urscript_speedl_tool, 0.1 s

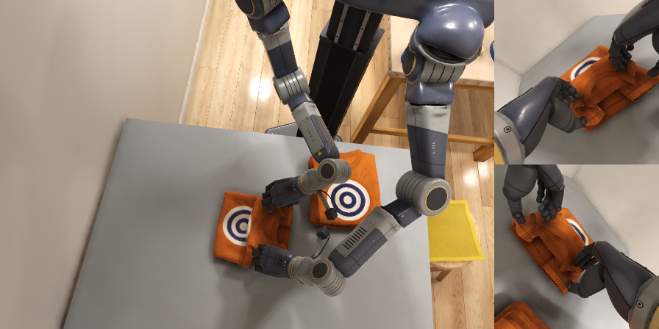R 87 1075 313, -10 99 2, -97 -9 -21, 41, tips 15 19 124, 21 74 125, 4 75 125, -12 74 122, -28 76 109. L 59 1071 164, -6 99 15, 95 11 -30, 41, tips 15 -19 125, 21 -75 125, 4 -75 125, -13 -75 122, -28 -76 109. Base. Camera 1890, -1 92 39, 100 1 0

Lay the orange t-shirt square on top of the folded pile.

speedl(in_tool([0.002, -0.016, -0.004, 0.00, 0.00, 0.00]), a=5) # right
rq_move(148) # right
set_thumb([0.000, 0.000, 0.000]) # right
set_index([0.000, 0.000, 0.000]) # right
set_middle([0.000, 0.000, 0.000]) # right
set_ring([0.000, 0.000, 0.000]) # right
set_little([0.000, 0.000, 0.000]) # right
speedl(in_tool([0.003, 0.014, 0.003, 0.00, 0.00, 0.00]), a=5) # left
rq_move(149) # left
set_thumb([0.000, -0.009, 0.000]) # left
set_index([0.000, 0.000, 0.000]) # left
set_middle([0.000, 0.000, 0.000]) # left
set_ring([0.000, 0.000, 0.000]) # left
set_little([0.000, 0.000, 0.000]) # left
set_base([0.000, 0.000, 0.00])
